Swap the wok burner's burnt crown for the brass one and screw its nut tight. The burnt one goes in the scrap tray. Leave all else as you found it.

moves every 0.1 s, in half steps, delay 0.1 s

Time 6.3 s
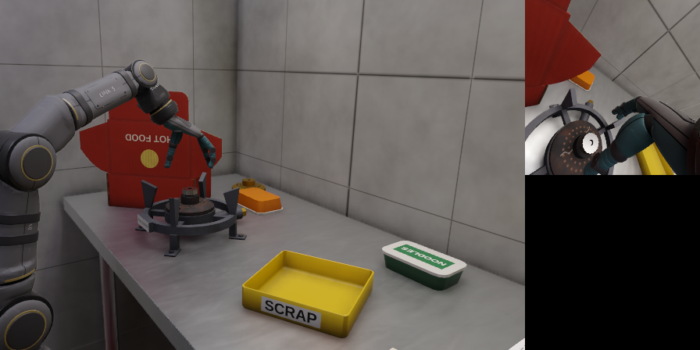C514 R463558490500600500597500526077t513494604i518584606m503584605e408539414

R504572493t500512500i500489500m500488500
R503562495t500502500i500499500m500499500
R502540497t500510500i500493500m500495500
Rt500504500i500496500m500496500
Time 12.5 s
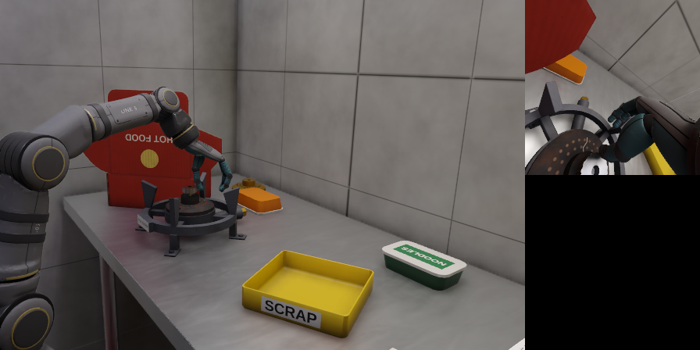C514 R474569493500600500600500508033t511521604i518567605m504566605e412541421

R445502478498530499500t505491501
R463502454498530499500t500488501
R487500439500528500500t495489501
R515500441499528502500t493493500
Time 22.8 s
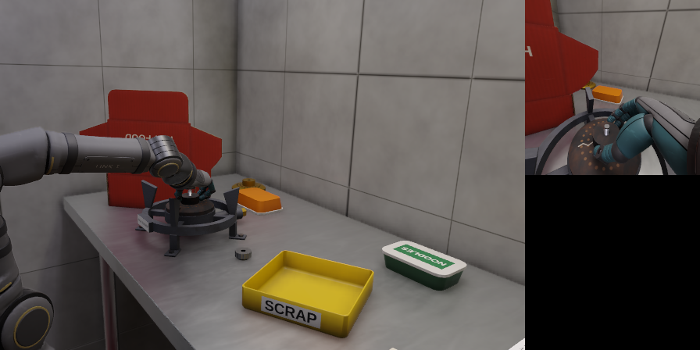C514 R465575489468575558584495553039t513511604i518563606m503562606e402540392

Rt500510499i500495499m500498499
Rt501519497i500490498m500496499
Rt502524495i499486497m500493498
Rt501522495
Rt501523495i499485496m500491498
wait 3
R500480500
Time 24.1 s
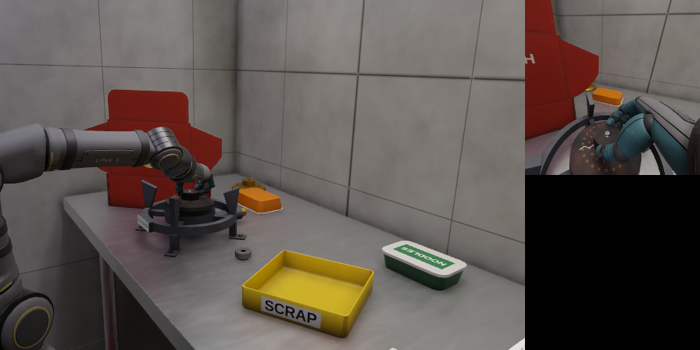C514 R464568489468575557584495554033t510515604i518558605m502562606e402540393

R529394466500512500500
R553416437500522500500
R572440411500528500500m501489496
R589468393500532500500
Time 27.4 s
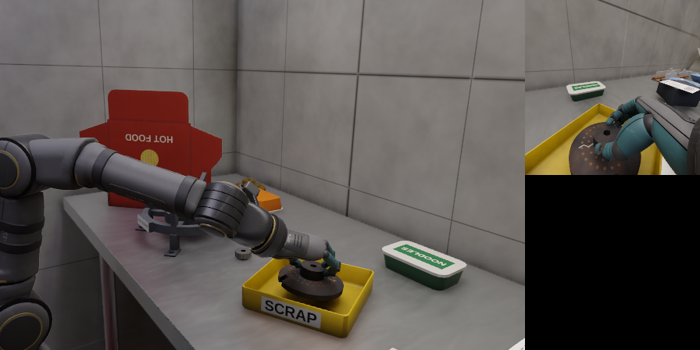C514 R528584416522575562596495472033t513515605i518559605m503563606e416540407

R500524500
hold
hold
hold
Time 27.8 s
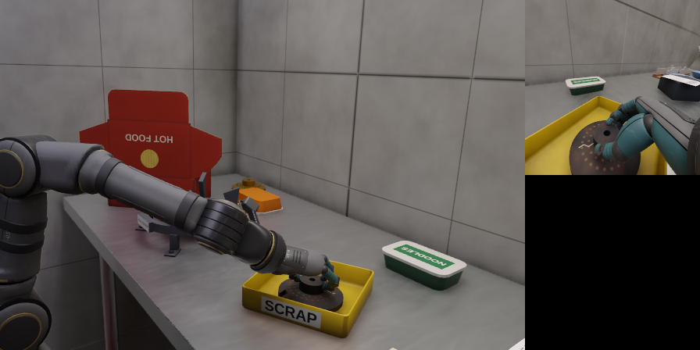C514 R528588416523575562596494472033t512515605i519558605m503562606e417540408

hold
R501502503t503512498i499496499m501494498
Rt501500500i500501500m500499500
Rt500499500m500501500
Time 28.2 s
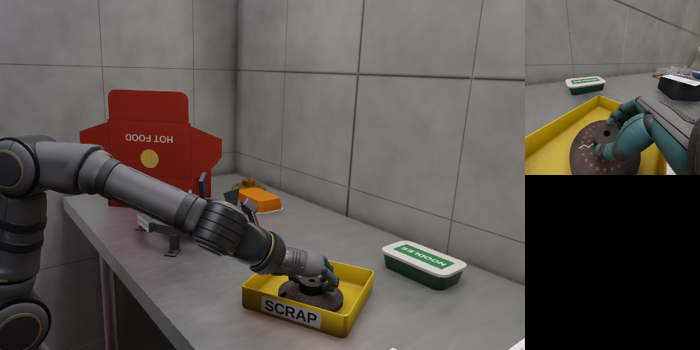C514 R528588416523575562596494472033t512514605i518558605m503562606e417540408

R501498503t500499500i500502500m500502500
R500496500t500499500i500503500m500502500
R500494500t500498500i500504501m500502500
R500494500t501493500i500512501m500507500
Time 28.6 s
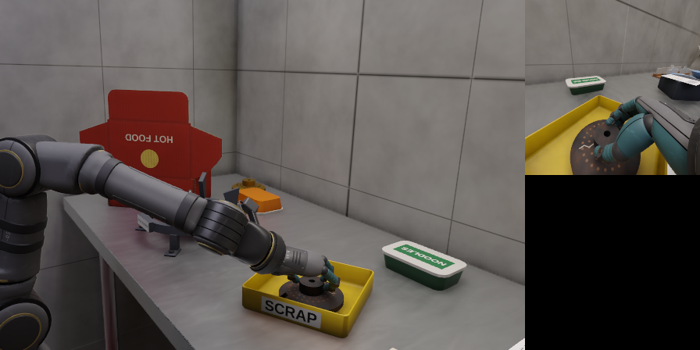C514 R528588416522575562596495472038t512512605i519561605m503565606e417540408

Rt501490499i500515500m500511499
Rt501493500i499511500m501508500
Rm501504500
Rt500499500
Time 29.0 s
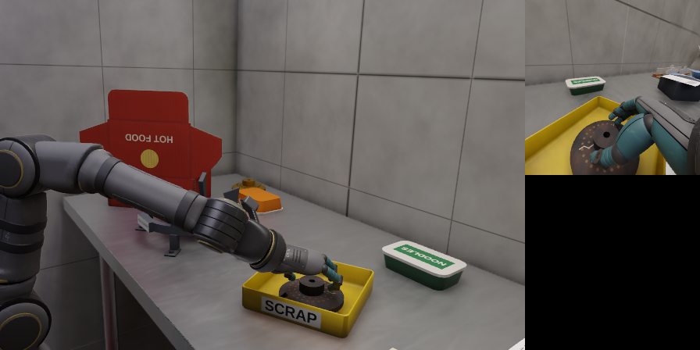C514 R528588416522575562596495472059t513503605i518575605m503575606e417540408

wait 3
R501500503
hold
hold
R501496503
R499490502e498492499
R499482502e498482499
R499472502e500470500
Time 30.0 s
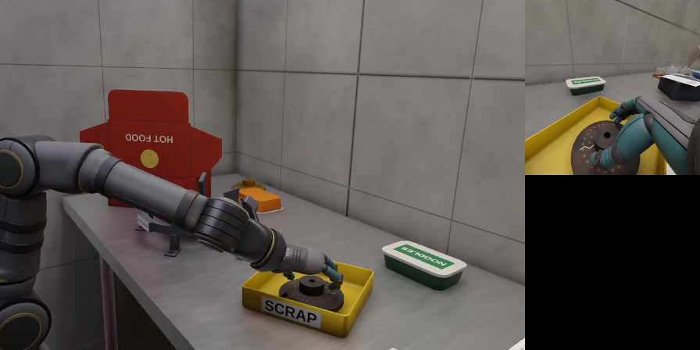C514 R528587416522575562596495472059t512503604i518575606m504575606e416539408

R501462503e502460501
R502450501e500450500
R502440501e500444500
R500430500e497440498
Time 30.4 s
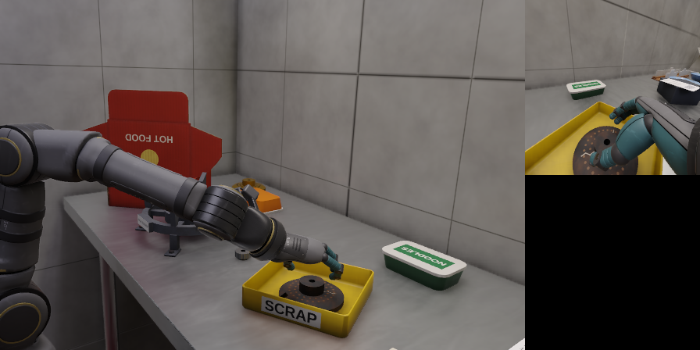C514 R528581416522575562596495472059t512503604i518575606m504575606e416532408

R499430502e497440498
R499434502e498440499
R501436503e500440500
R502438501e500440500
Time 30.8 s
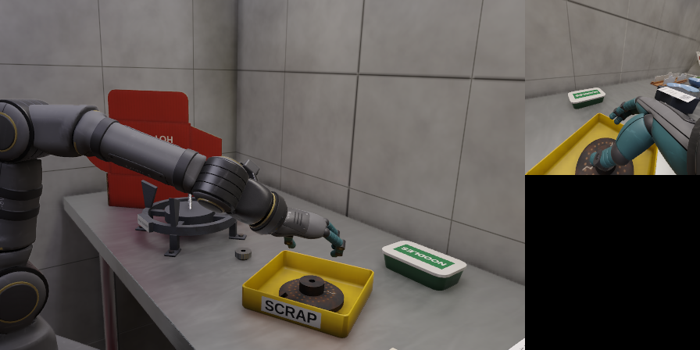C514 R528570416522575562596495472059t512503604i518575606m504575606e416523407

R502440501e500440500
R500440500e500440500
R500440500e500440500
R502442501e500440500
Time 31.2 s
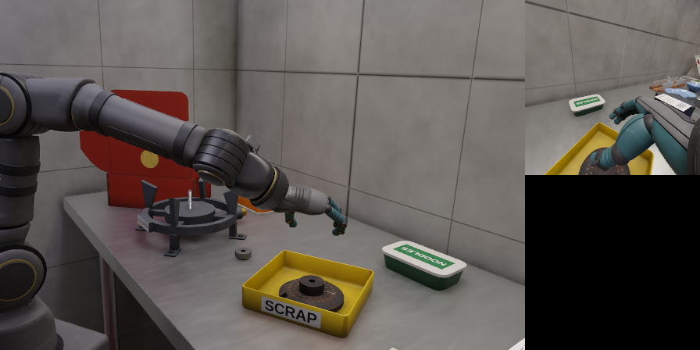C514 R528561416522575562596495472059t512503604i518575606m504575606e416514407

R502440501e500440500
R502442501e500440500
R501438503e500440500
R501440503e500440500
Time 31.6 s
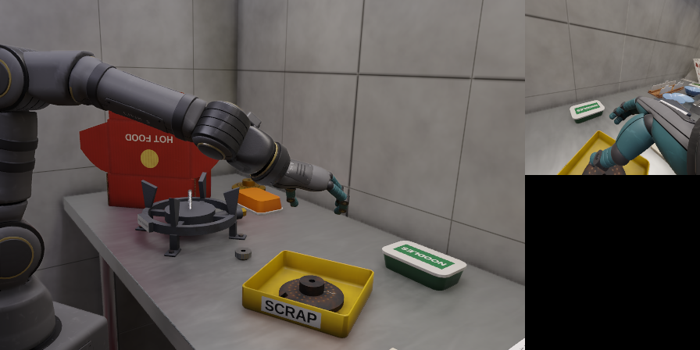C514 R528552416522575562596495472059t512503604i518575606m504575606e416504407

R499438502e500440500
R499442502e500440500
R499440502e500440500
R502440501e500440500
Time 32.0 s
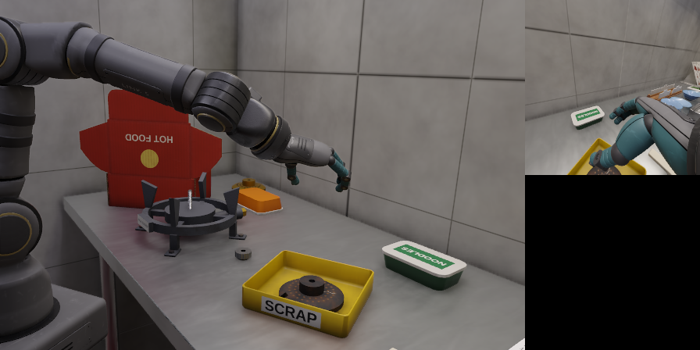C514 R528543416522575562596495472059t512503604i518575606m504575606e416495407

R502440501e500440500
R502440501e500440500
R502442501e500440500
R501442503e500440500
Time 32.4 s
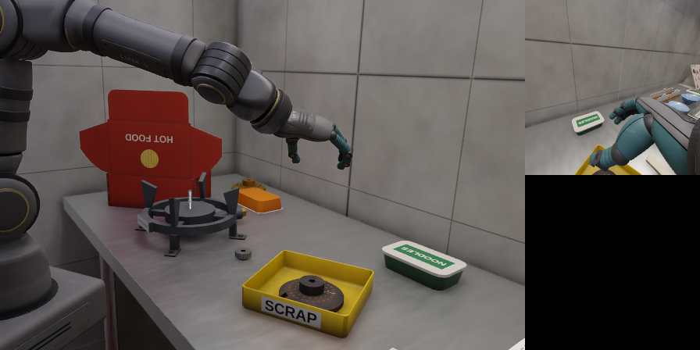C514 R528533416522575562596495472059t512503604i518575606m504575606e416486407

R501442503e500440500
R500440500e500440500
R500438500e500440500
R500438500e500440500
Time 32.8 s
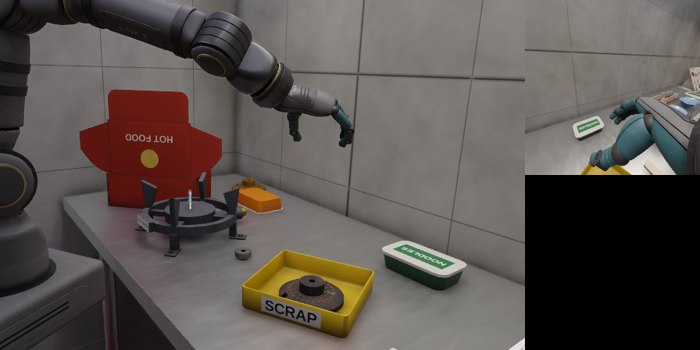C514 R528524416522575562596495472059t512503604i518575606m504575606e416477407

R501444503e501440503
R501452503e502440504
R501462503e503450502
R502472501e502464501
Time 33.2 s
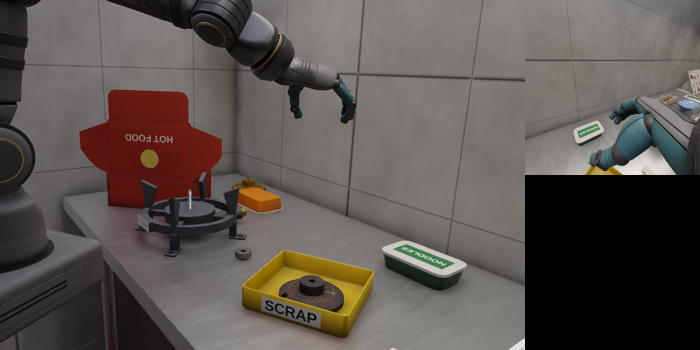C514 R528516416522575562596495472059t512503604i518575606m504575606e416468408

hold
hold
hold
hold
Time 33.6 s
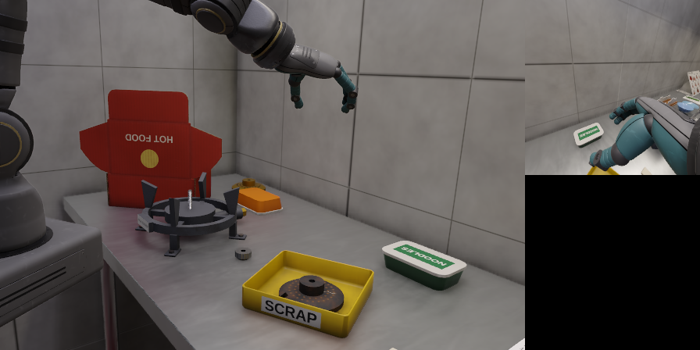C514 R528513416522575562596495472059t512503604i518575606m504575606e417465408

B501499500
B506495500
B516486500
B527475500
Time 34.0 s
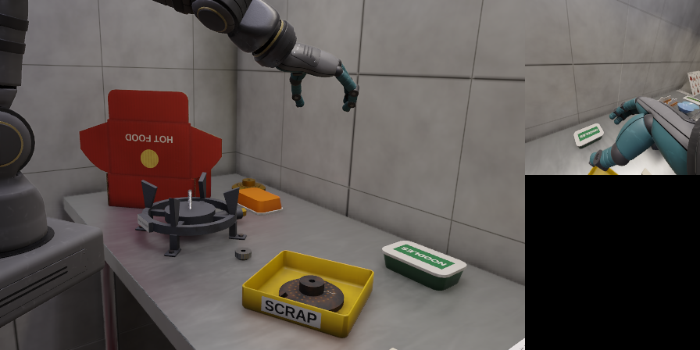C514 R530513417523575562596494472059t512503604i518575606m504575606e420465409

B537466500
B543460500
B547458500
R500500500 B546459500
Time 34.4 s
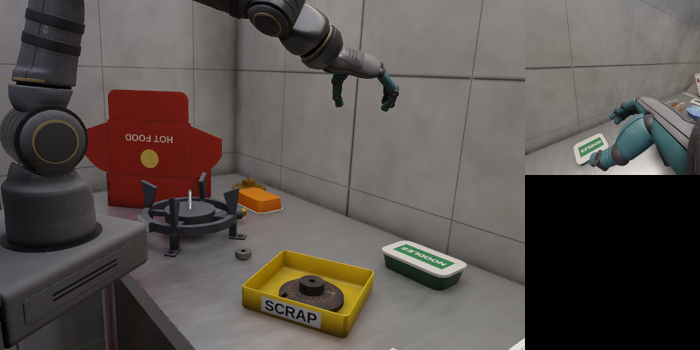C514 R551513427522575562596495472059t512503604i518575606m504575606e440465419

B542462500
B534469500
B524478500
B512489500
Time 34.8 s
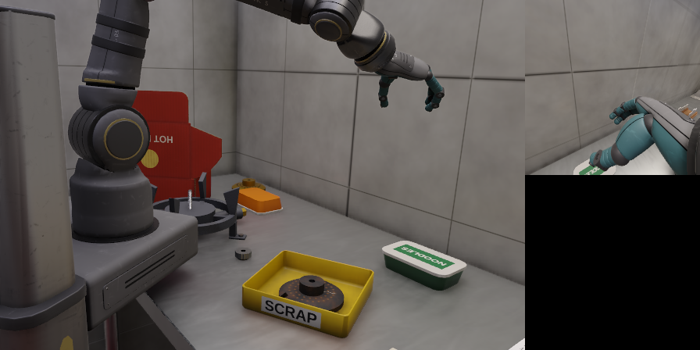C514 R569514436522575562596495472059t512503604i518575606m504575606e457465427

hold
hold
hold
hold
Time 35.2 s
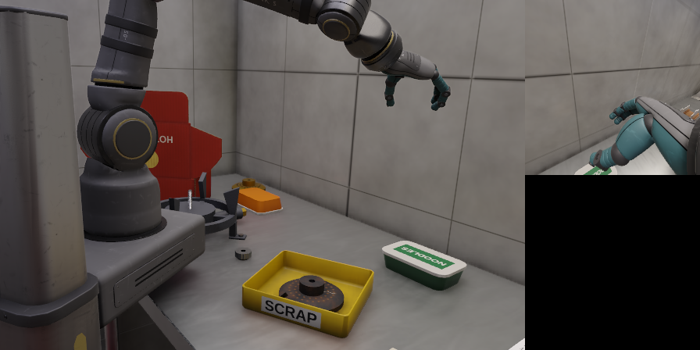C514 R569513436522575562596495472059t512503604i518575606m504575606e458465427

hold
R501502506
R501508513496496502500
R502520530491492503500
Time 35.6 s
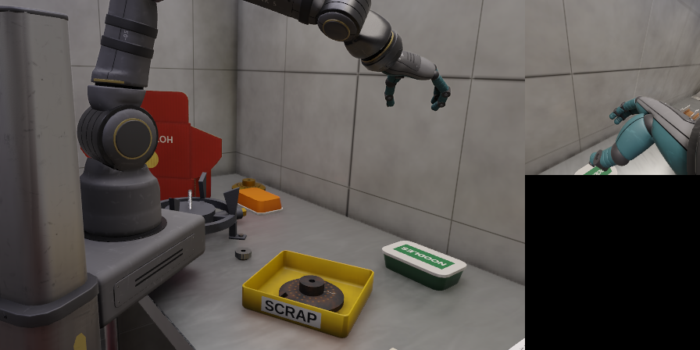C514 R569514436522575562596495472059t512503604i518575606m504575606e458465428

R502534552484486506500
R500552574479480510500e523506520
R495572595472472513500e531510525
R490590613467466517500e538514530
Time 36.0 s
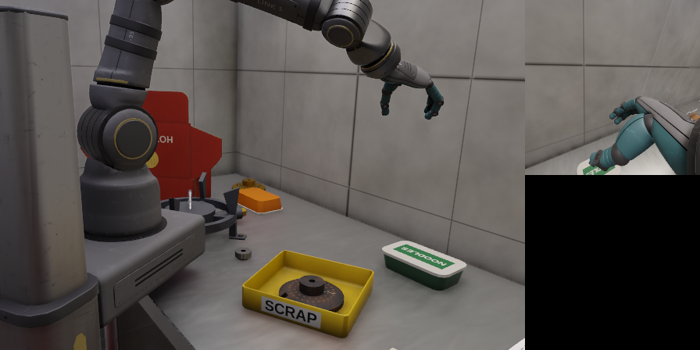C514 R569522447511583554599498484059t512503604i518575606m504575606e461466431

R483610628465460518500e546518535
R474624643464454519500e552522537
R459636650465448520500e558528536
R445642657468444520500e562532533
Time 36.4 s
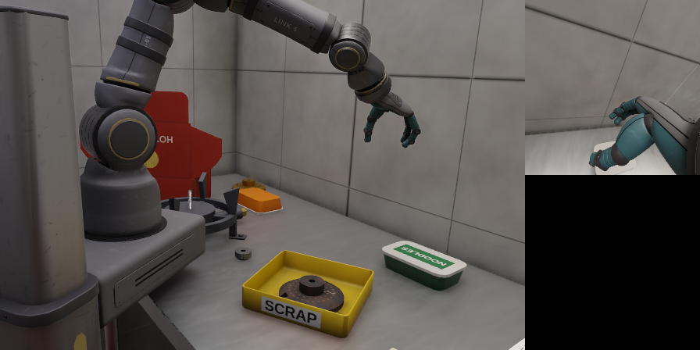C514 R564542468490592537599507508059t512503604i518575606m504575606e469469436

R429644664472440520500e564538530
R415638667481438518500e567540525
R401624669489436517500e567544518
R392604668497438515500e567546511
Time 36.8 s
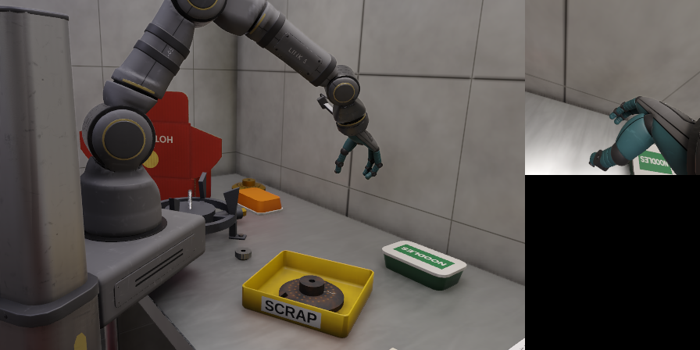C514 R553561490473594522592518534059t512503604i518575606m504575606e479475441

R387580665506440513500e564548504
R386552660514444512500e562548497
R390526650523450508500e559548491
R399500640529456507500e556548484
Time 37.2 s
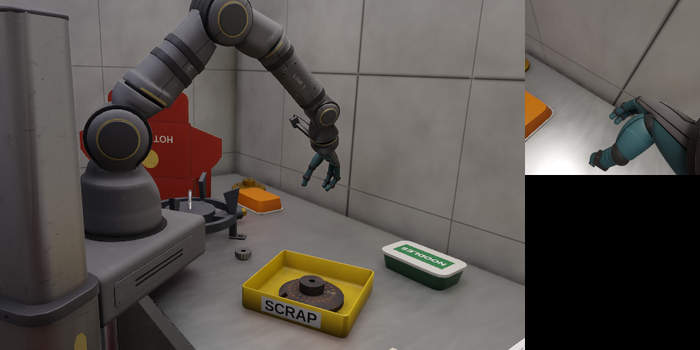C514 R533572517461591516574521564059t512503604i518575606m504575606e488483441

R412478624534464506500e552546479
R429462609536472504500e547544476
R444450590536480504500e541540474
R459446574534486503500e534536474
